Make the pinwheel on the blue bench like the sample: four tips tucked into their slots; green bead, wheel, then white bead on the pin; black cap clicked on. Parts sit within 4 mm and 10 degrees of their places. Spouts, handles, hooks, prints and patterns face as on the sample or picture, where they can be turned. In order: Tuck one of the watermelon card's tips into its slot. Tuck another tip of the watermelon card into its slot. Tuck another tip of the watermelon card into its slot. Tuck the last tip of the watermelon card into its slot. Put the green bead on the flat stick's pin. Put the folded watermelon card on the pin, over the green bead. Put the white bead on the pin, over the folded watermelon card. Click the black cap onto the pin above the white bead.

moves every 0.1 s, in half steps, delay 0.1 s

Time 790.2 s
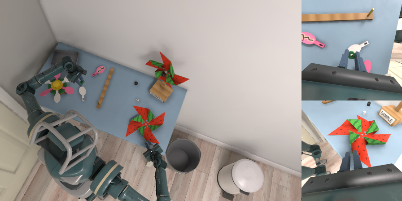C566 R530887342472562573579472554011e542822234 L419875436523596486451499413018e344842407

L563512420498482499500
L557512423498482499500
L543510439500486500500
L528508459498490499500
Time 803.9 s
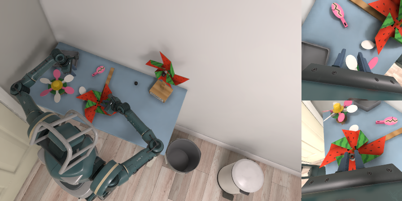C566 R455876405432561541552501585018e537839323 L405870455528596500502499400037e338836404

R449514529
R475514517
R492512506
R497512501
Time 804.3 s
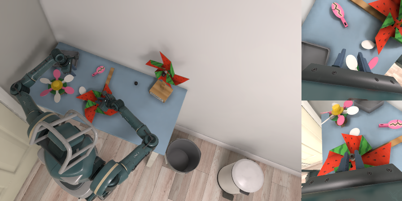C566 R446879411432561541552501585018e529841331 L405870455528596500502499400037e338836404

R498516499
R500518500
R500512500
hold
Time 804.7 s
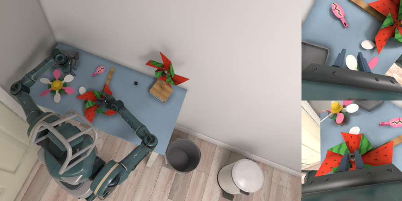C566 R446882411432561541552501585018e529843330 L405870455528596500502499400037e338836404

hold
hold
R501518498
R501534498
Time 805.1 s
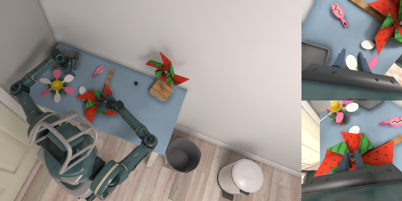C566 R446883411432561541552501585018e529843330 L405870455528596500502499400037e338836404

R500528500
R499512502500500500510
R500504500500500500508
R502502501
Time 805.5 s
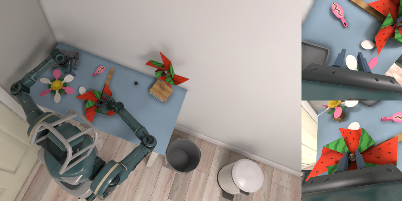C566 R446888411432561541552501585027e528846330 L405870455528596500502499400037e338836404

hold
R500500500
hold
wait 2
R519468494500502500516
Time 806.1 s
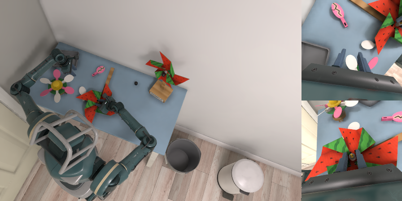C566 R446888411432561541552501585026e528846330 L405870455528596500502499400037e338836404

R541440491500506500500
R564448510502518501500
R580468531502530501500e534466476
R589482543502536501500
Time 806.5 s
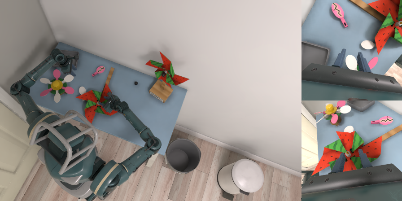C566 R457879412437561548561500579042e534841326 L405870455528596500502499400037e338836404

R592492546502538501500
R591500548501538503500
R591506550502538501500
R590512551502538501500
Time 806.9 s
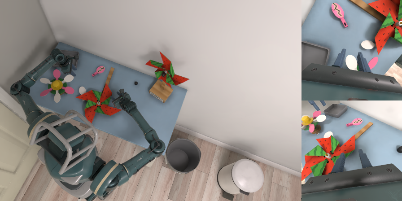C566 R477877421452559565581501559042e539836322 L405870455528596500502499400037e338836404

R587516553502536501500
R585522554502536501500
R582526555502538501500e485514514
R578530556502538501500e478516520
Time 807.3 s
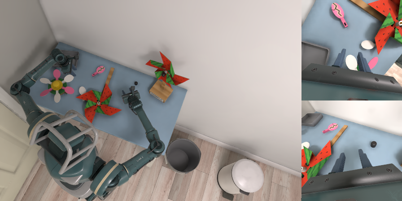C566 R497881433472558576594501534042e538838322 L405870455528596500502499400037e338836404

R572532554502536501500
R555528543502528501500
R534520529500520500500
R515510516
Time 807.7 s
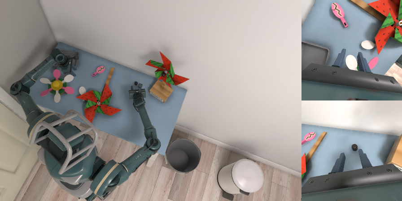C566 R511887443490557581599501511042e533842326 L405870455528596500502499400037e338836404

R504504506
R502502501501502498500
hold
hold
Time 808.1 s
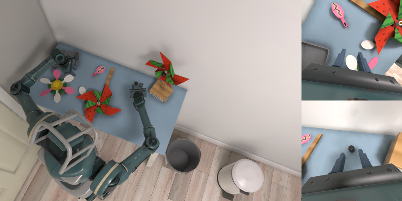C566 R513888444494558582600501507042e531843328 L405870455528596500502499400037e338836404

hold
R498516525
R495530545
R492532546
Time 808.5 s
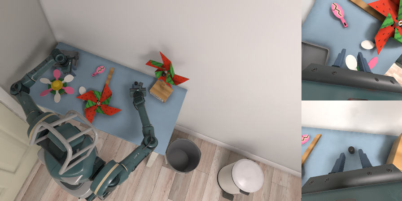C566 R512891448494557582600501507042e529844330 L405870455528596500502499400037e338836404

R495526537
R498516525
R499510515
hold
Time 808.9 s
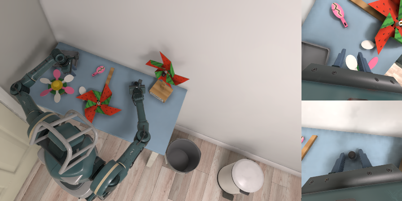C566 R511896455494557582600501507042e519845337 L405870455528596500502499400037e338836404

hold
R500500500
R500500500500500500460
R499500502500500500460
R499502502500500500460
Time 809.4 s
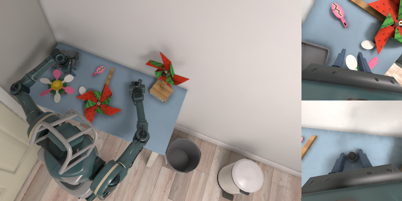C566 R511896455494557582600501507042e517845338 L405870455528596500502499400037e338836404

R500502500499500502467
R500500500
R500500500500500500500
hold
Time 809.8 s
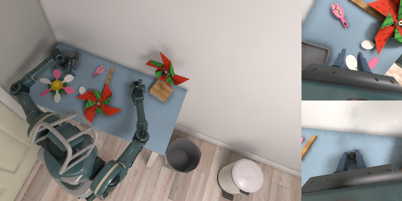C566 R511896455493558582600501507024e517846338 L405870455528596500502499400037e338836404

hold
R480474484500488500500
R460448464500476500500
R448444449500468500500
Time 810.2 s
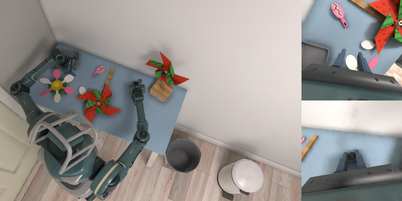C566 R509894454491557581599501511024e519845337 L405870455528596500502499400037e338836404

R437454444500464500500
R432462440500464500500e543482469
R429464436500464500500
R428470434499464502500
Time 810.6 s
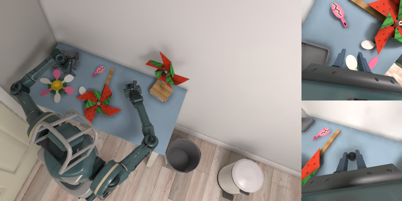C566 R496883443471557577594500535024e531841329 L405870455528596500502499400037e338836404

R428474434499462502500
R429480432500462500500
R429484432500464500500
R429488430499464502500
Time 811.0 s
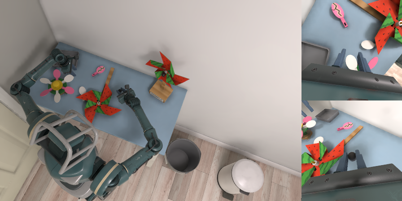C566 R480878429451557566581500559024e536840324 L405870455528596500502499400037e338836404

R429492430499464502500
R429496432500464500500
R433502433500466500500
R447504447500474500500
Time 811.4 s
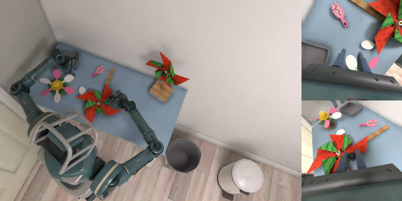C566 R466876415437557553564501576024e537842321 L405870455528596500502499400037e338836404

R467504467500482500500
R483502483
R494502494
R500502500498498499500
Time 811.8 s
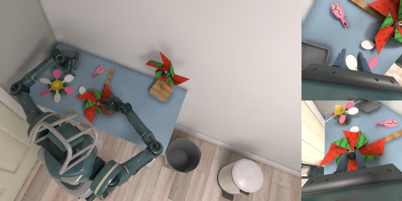C566 R456877405429557541550500587024e536844321 L405870455528596500502499400037e338836404

hold
R500500500500500500500
hold
hold
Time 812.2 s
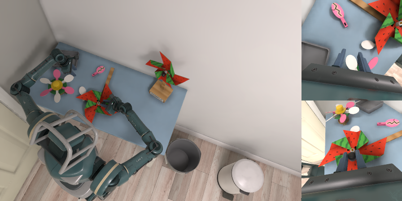C566 R456877405428558539549501587024e536844322 L405870455528596500502499400037e338836404

hold
R471504517
R442508532
R447512528
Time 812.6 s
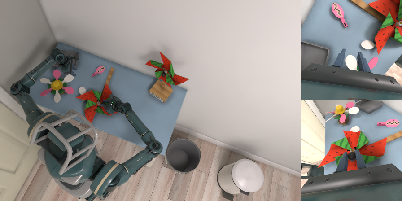C566 R453877407428557540549501587024e534845323 L405870455528596500502499400037e338836404

R474512514
R490512503
R497514501
R499516502
